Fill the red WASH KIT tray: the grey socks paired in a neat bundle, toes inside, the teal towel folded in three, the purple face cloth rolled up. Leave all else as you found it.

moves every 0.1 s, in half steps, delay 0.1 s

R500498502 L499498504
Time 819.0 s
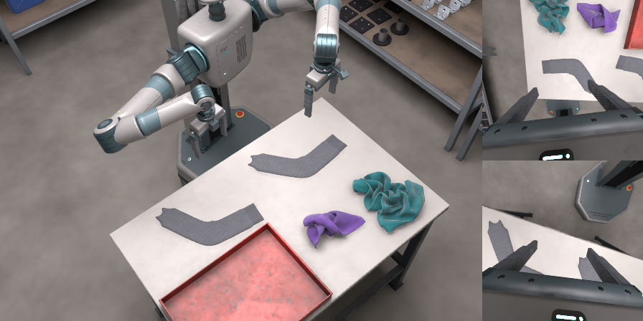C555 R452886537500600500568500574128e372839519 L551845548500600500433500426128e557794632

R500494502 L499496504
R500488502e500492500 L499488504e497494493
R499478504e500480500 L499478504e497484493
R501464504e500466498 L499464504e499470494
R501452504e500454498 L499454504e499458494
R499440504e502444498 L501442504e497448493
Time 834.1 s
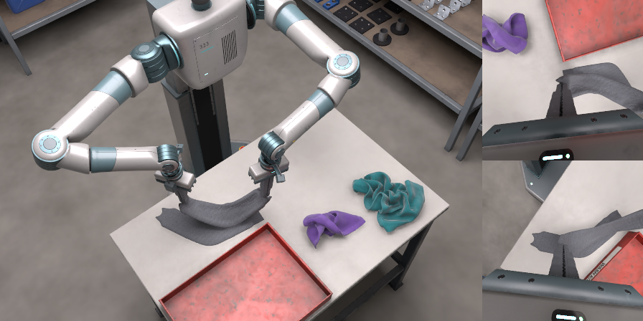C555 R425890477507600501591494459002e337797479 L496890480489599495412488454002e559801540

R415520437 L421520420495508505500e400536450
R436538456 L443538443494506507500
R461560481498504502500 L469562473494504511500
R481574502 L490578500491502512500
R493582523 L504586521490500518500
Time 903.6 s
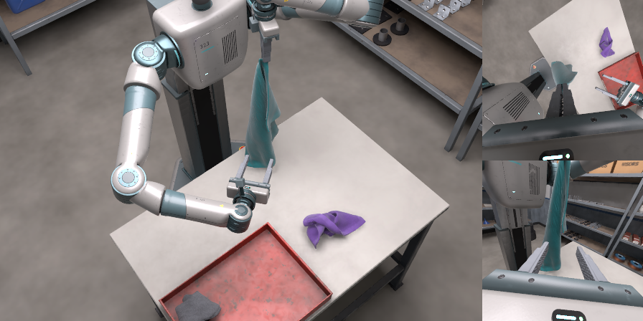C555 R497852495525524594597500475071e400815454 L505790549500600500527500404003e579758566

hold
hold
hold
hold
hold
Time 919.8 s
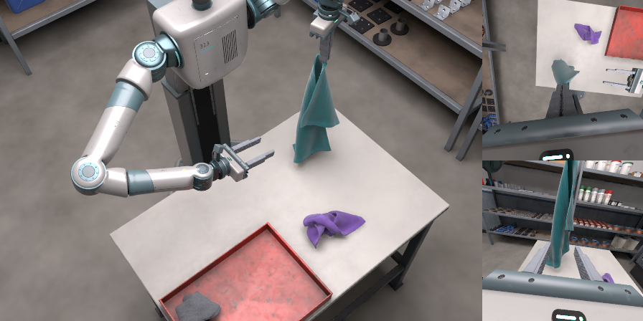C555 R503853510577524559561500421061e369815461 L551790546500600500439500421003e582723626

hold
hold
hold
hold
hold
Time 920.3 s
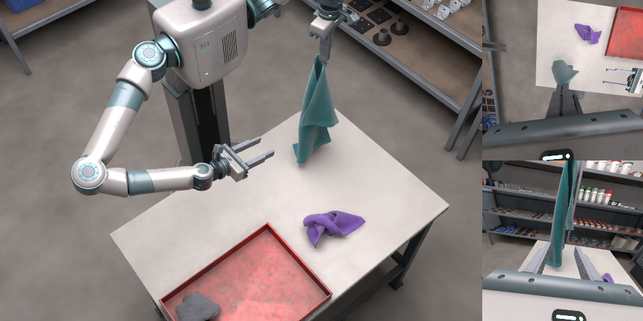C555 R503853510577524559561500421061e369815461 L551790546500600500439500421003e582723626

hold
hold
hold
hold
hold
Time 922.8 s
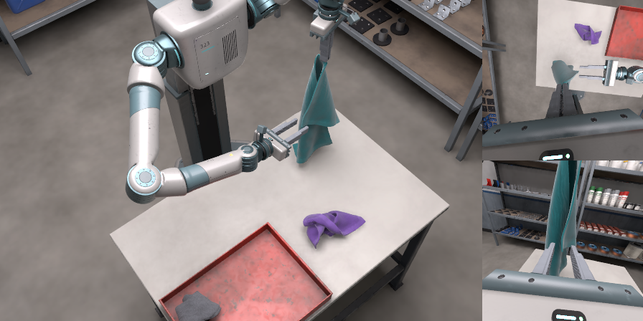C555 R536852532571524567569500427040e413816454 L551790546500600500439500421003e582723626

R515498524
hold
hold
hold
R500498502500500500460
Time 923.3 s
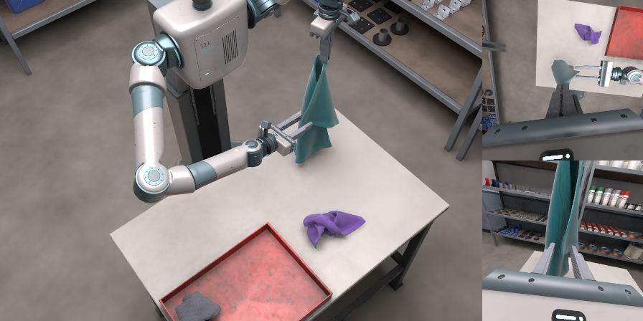C555 R538852535571524566568500427040e416816454 L551790546500600500439500421003e582723626

hold
hold
hold
hold
hold
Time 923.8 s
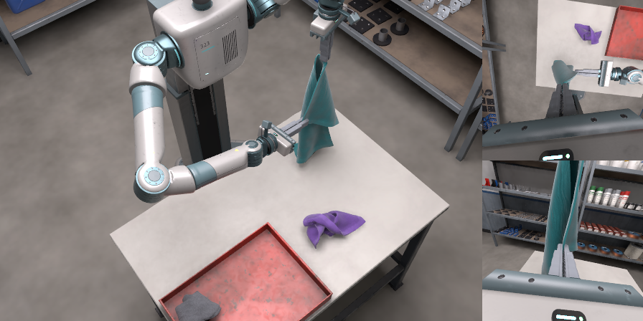C555 R538852535571524566568500427003e417816454 L551790546500600500439500421003e582723626

hold
hold
hold
hold
hold
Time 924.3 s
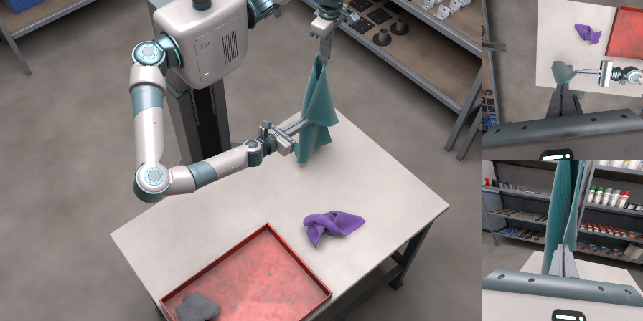C555 R538852535571524566568500427003e417816454 L551790546500600500439500421003e582723626

hold
hold
hold
hold
hold
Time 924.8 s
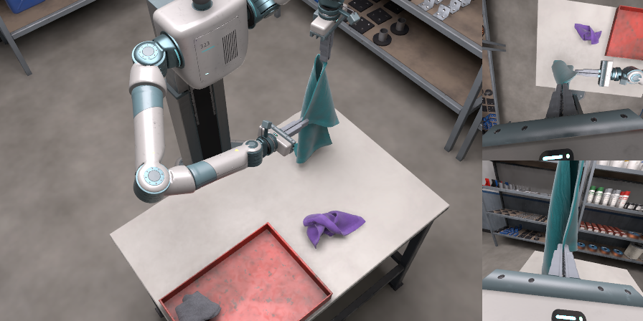C555 R538852535571524566568500427003e416816454 L551790546500600500439500421003e582723626

hold
hold
hold
hold
hold
R471484504492500509500 L487498514496516501500
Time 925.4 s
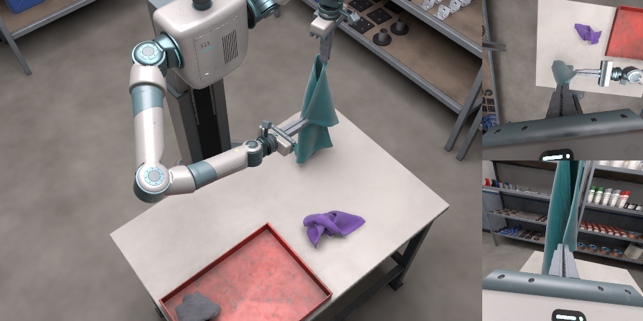C555 R538852535571524566568500427003e416816454 L551790546500600500439500421003e582723626

R446468505484500517500 L477500524491534502500
R423452506477500524500e490310490 L466502534489548502500
R414448508474500527500 L463502537487554503500
R410446508474500527500 L463502539487556503500e524528532
R409446505473500529500e482284537 L463504537487558503500e524528532
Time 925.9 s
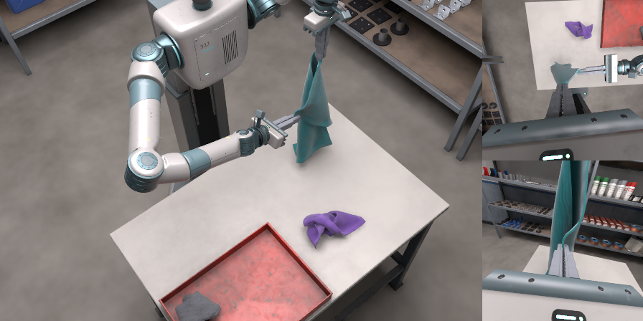C555 R527846536567539563568500427003e414783453 L546791551499600494421495438003e586727632

R407444503473500531500 L461504537487560503500e524530532
R401442503473498533500 L457504538487564505500e526534530
R396436507471494539500 L454504543487568505500
R392432508472492545500e448342581 L451504549485572505500
R389426511471492551500e447358587 L450504551485574505500
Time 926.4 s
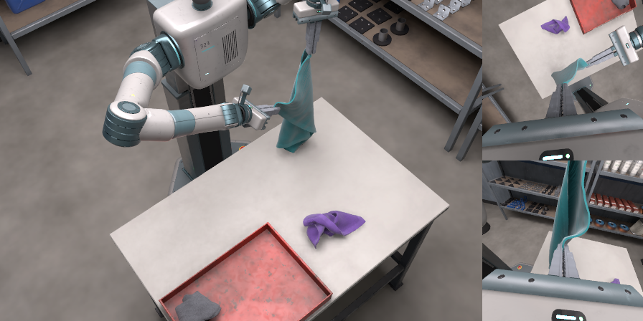C555 R509834536556563554569501428003e407744465 L539792558492599487403489477003e591733638

R389420513468494553500e449368594 L448506552485574505500
R391414514466498552500e455372605 L446506552485574505500
R390410515465502550500e456392599 L444506553485574505500
R392408518463504547500e456418583 L443506555485576505500
R392406518462506545500e462442565 L443506557485576505500
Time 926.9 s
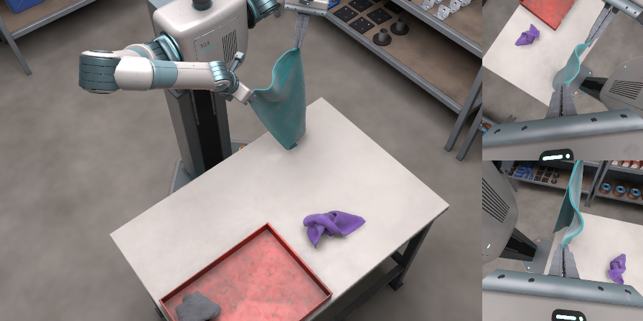C555 R488819538530587538568508428003e397720485 L529793568481597483405487527003e595741644

R394404516462508543500e469454557 L441506557485576503500
R395404514462508543500e485466544 L441506555485576505500
R397402515464508545500e508474530 L441506555489576506500
R409414513468506542500e523484515 L449506548492568507500
R439440509e525490505 L466504534497546505500
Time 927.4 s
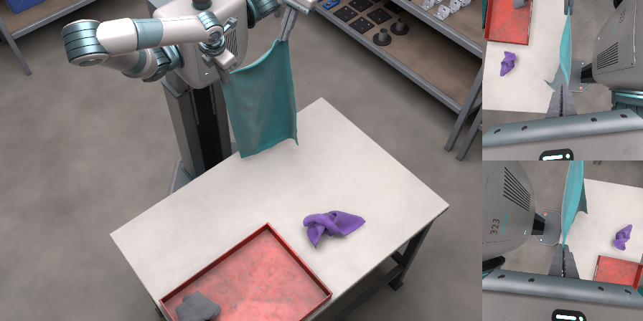C555 R468800541505599513562507422003e393713494 L518795579471594486431490572003e598747645

Re519498498 L482502519
R481488502496500509500
hold
hold
hold
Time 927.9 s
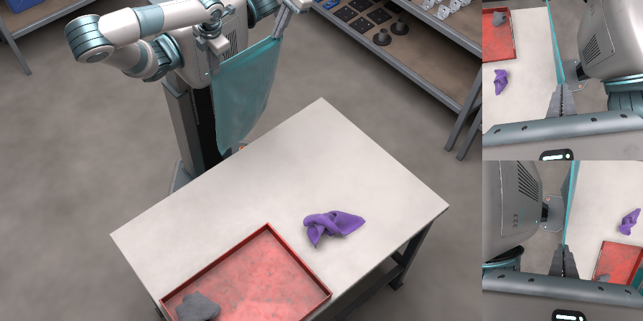C555 R463795542496600507560508421003e395712494 L514795581466593489443489581003e599748644

R494498501
hold
hold
hold
hold
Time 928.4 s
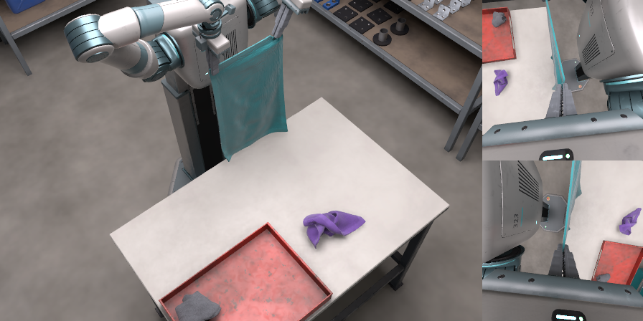C555 R463795542496600507560508421003e395712494 L514795582466593489443489582003e599748644

hold
hold
hold
hold
hold
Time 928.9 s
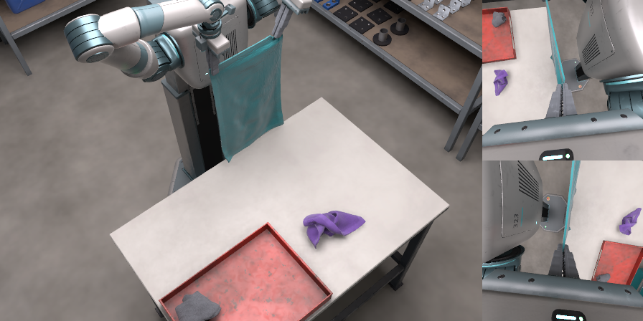C555 R463795542496600507560508421003e395712494 L514795582466593489443489582003e599748644

hold
hold
hold
hold
hold
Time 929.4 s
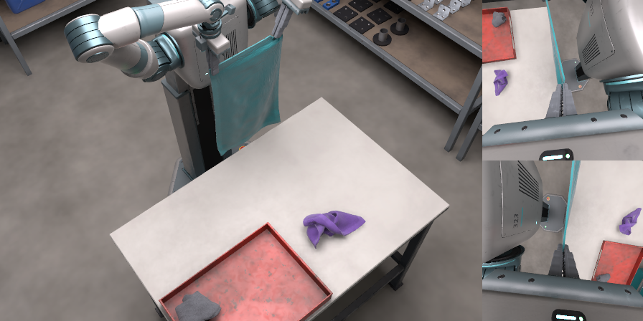C555 R463795542496600507560508421003e395712494 L514795582466593489443489582003e599748644

hold
hold
hold
hold
hold
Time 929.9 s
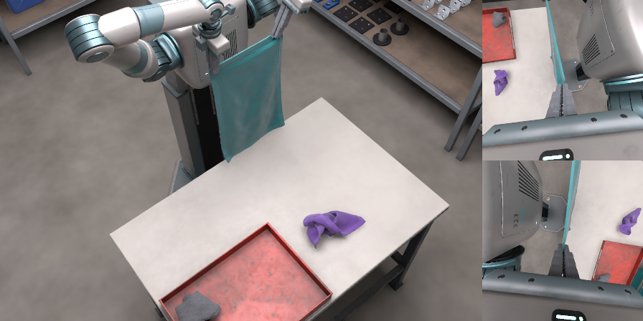C555 R463795542496600507560508421003e395712494 L514795582466593489443489582003e599748644

hold
hold
hold
hold
hold
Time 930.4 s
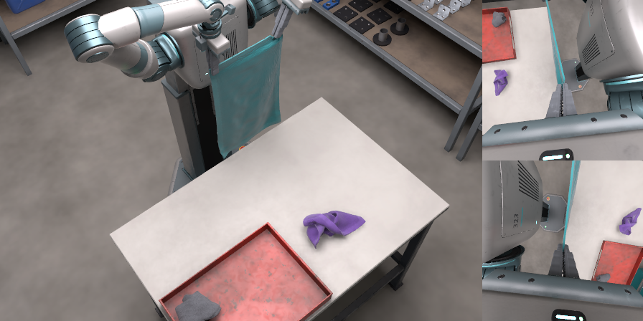C555 R463795542496600507560508421003e395712494 L514795582466593489443489582003e599748644

hold
hold
hold
hold
hold
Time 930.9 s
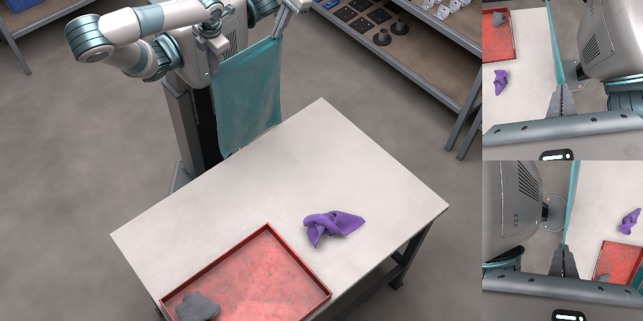C555 R463795542496600507560508421003e395712494 L514795582466593489443489582003e599748644

hold
hold
hold
hold
hold
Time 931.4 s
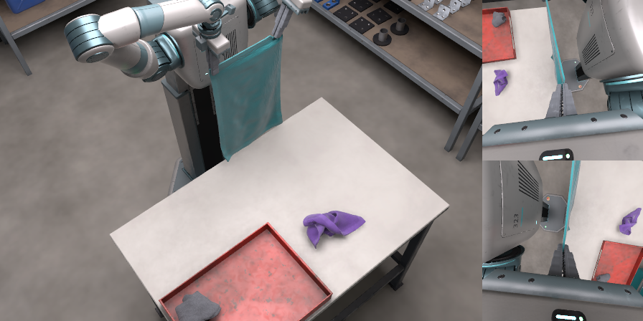C555 R463795542496600507560508421003e395712494 L514795582466593489443489582003e599748644

hold
hold
hold
hold
hold
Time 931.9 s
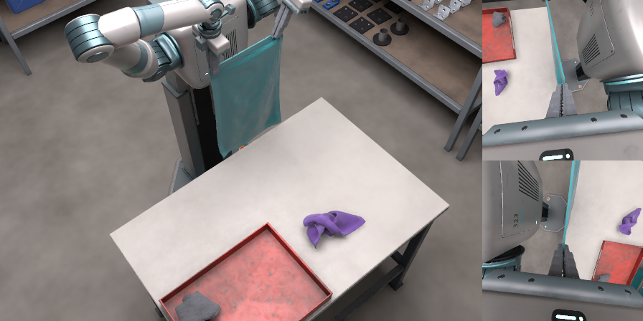C555 R463795542496600507560508421003e395712494 L514795582466593489443489582003e599748644

hold
hold
hold
hold
hold
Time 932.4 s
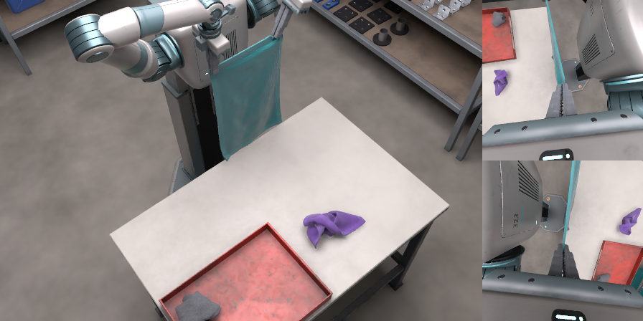C555 R463795542496600507560508421003e395712494 L514795582466593489443489582003e599748644

hold
hold
hold
hold
hold
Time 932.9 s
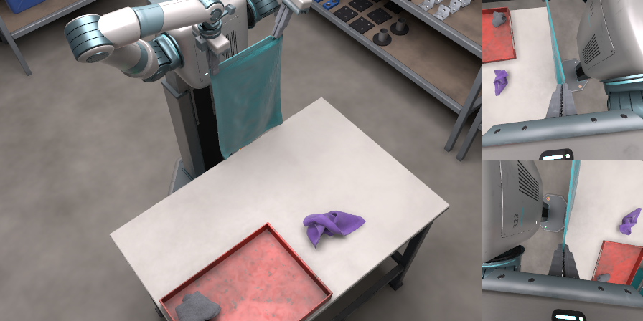C555 R463795542496600507560508421003e395712494 L514795582466593489443489582003e599748644

hold
hold
hold
hold
hold
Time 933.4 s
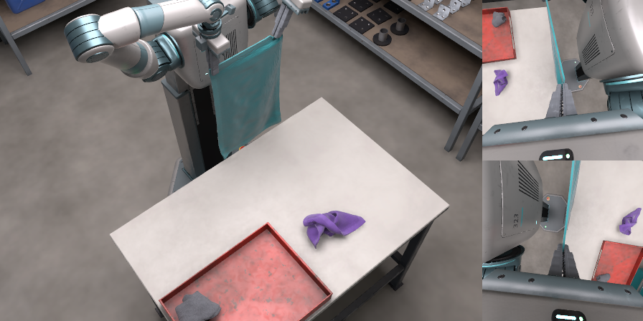C555 R463795542496600507560508421003e395712494 L514795582466593489443489582003e599748644

hold
hold
hold
hold
hold
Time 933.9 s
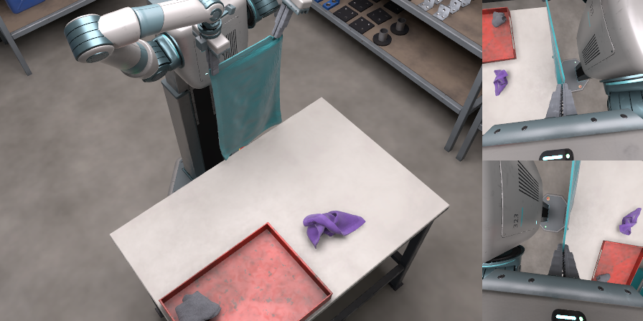C555 R463795542496600507560508421003e395712494 L514795582466593489443489582003e599748644

hold
hold
hold
hold
hold
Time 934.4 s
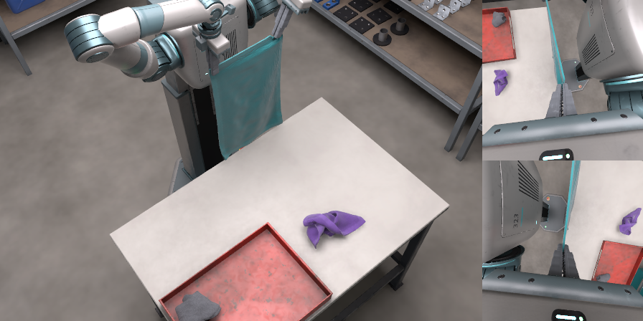C555 R463795542496600507560508421003e395712494 L514795582466593489443489582003e599748644

hold
hold
hold
hold
hold
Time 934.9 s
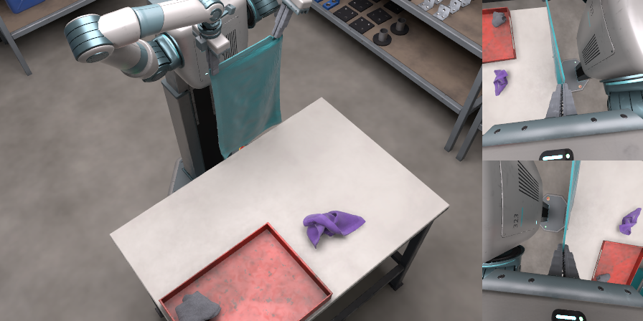C555 R463795542496600507560508421003e395712494 L514795582466593489443489582003e599748644

R517520469 L524522472501498496500
R537544440 L547546444499498496500
R555568416e553542444 L566568420497498495500e525546469
R563582407e557546443 L574582411497498495500e525552469
R560592409e561548445 L571592415497496495500e524554466
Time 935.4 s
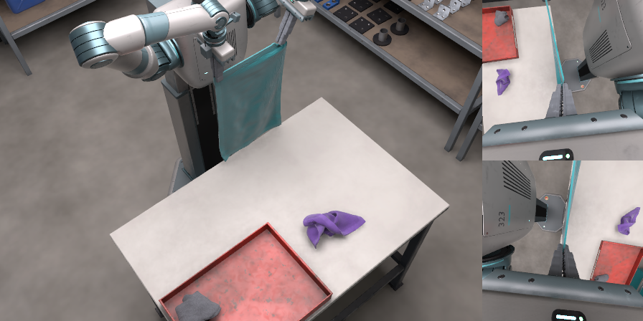C555 R469802534495600508560509421003e401717487 L520802573466593487443490581003e602754640

R555596416e563550446 L566598422e524556464
R552600421e563554446 L563602425e523556460
R552604421e564558448 L563606425e519556457
R554606419e566562451 L563608424e518556455
R556608418e565566453 L565608424e516556454
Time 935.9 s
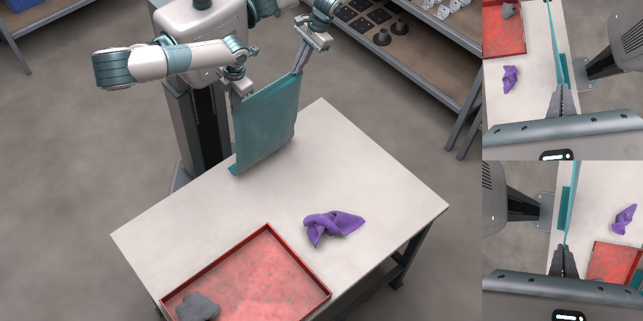C555 R481820518495600507560509421003e413727477 L532821557466593486442491581003e607765633

R554608419e563568454 L565608424e514556452
R554608419e563572456 L565608426e511556449
R554608419e562574458 L563608425e509554449
R554608419e561576462 L563608425e507554446
R554608419e561578464 L565608426e504554444
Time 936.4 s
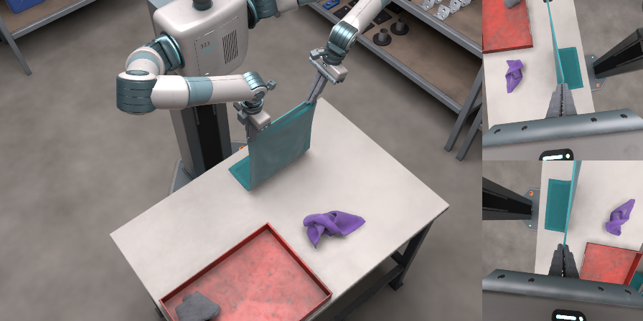C555 R493841503495600508560509421003e425741469 L544841542466593486442491581003e609776624

R554608419e560582468 L565608424e502554443
R554608419e559584472 L565608426e500556441
R554608419e561586474 L565608426e494556440
R554608419e560588478 L565608426e493556435
R551602425e557588481 L562602429
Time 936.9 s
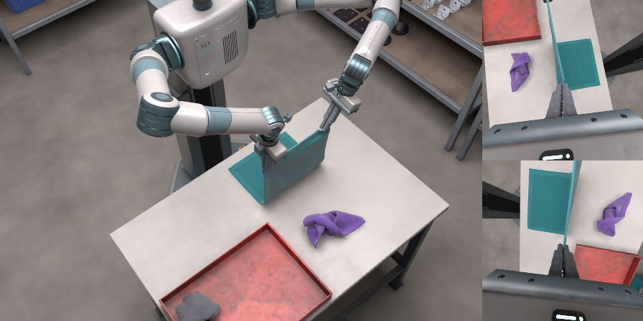C555 R504862487495600507560509421003e436756463 L555862527466593486442491581003e609787613

R534578444e543566489 L548576449
R517546467 L531546472
hold
hold
hold
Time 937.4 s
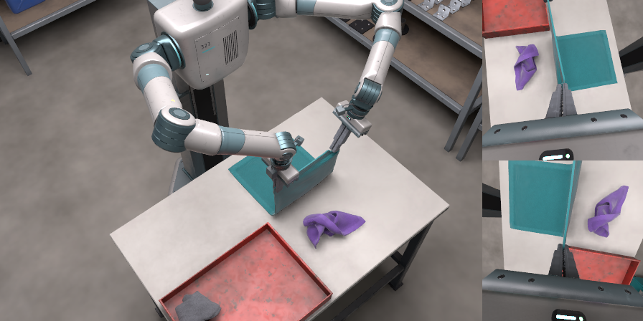C555 R511873479495600507560508421003e440763462 L562873518466593485442492581003e608792608

hold
hold
hold
hold
hold
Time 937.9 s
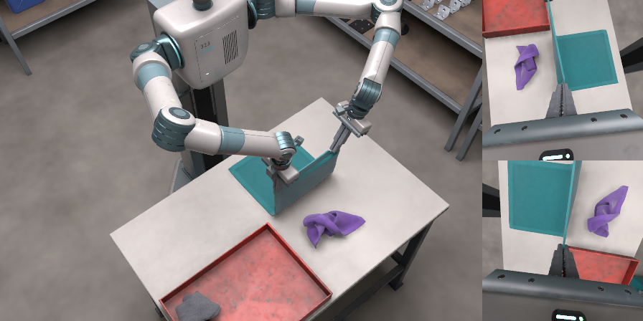C555 R511873479496600507561508421003e440763462 L562874518467593485442492581003e608792608

hold
hold
L505500505
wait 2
R505522485 L516522493
R522556464 L533554472
R536588444 L547586451
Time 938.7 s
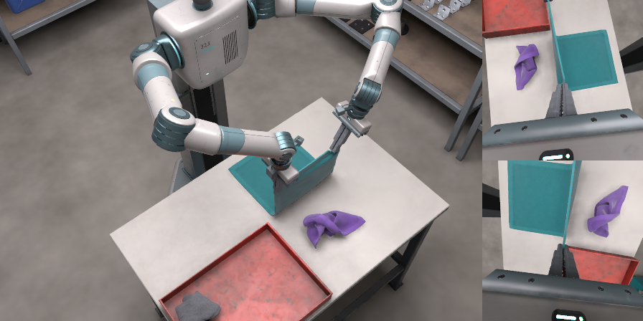C555 R512874478496600507561508421003e442766462 L563875517467593485442492581003e608794607

R545606432e543616489 L556604438
R537606442496500499500e535612489 L550604449499498494500e483556445
R520594463491500494500 L533592470494496491500e488542469
R490574500482500488500e494554489 L507572508485492483500e503526513
R461550539473500482500e468530485 L479552549478488477500e513510552
